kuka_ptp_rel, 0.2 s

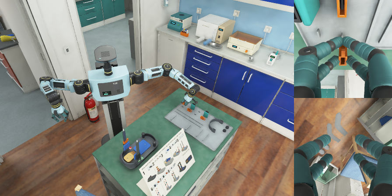R joints 86 117 -65 138 -73 102 128, 252 -400 234, 0 0 -100, 26 97 0, 37, tips 19 -27 132, 19 27 131, -19 27 131, -19 -27 131. L joints 92 107 -106 77 -87 95 -90, 196 645 70, -28 -16 -95, 50 -87 0, 0, tips 19 6 130, 19 -7 130, -19 -13 131, -19 13 131. Torso joints 753. Base. Camera 1357 -39 1314, -72 20 -67, 27 96 -1

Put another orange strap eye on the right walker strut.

R: PTP_REL {A1 0.04, A2 -0.02, A3 0.09, A4 -0.06, A5 0.08, A6 0.10, A7 -0.02}
R: GRIP(37.2)
L: PTP_REL {A1 2.96, A2 0.85, A3 1.38, A4 2.02, A5 -1.39, A6 3.87, A7 2.53}
